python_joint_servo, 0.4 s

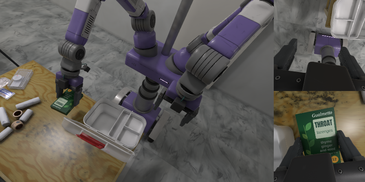R joints -4 42 -14 98 -13 20 -6, 564 -213 142, 34 6 -94, 17 -99 0, 75. L joints -8 23 -3 97 -21 64 15, 461 189 297, 0 0 -100, 0 -100 0, 94. Torso joints 222. Camera 776 149 695, -62 -20 -76, -50 84 20
right.servo_j([-0.069, 0.728, -0.242, 1.711, -0.234, 0.344, -0.106])
right.gripper.move(0.075)
left.servo_j([-0.135, 0.398, -0.044, 1.697, -0.369, 1.110, 0.269])
left.gripper.move(0.094)
torso.move(0.222)

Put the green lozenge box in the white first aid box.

right.servo_j([-0.413, 0.700, -0.418, 1.883, -0.229, 0.293, 0.161])
right.gripper.move(0.072)
left.servo_j([-0.135, 0.397, -0.044, 1.697, -0.369, 1.109, 0.269])
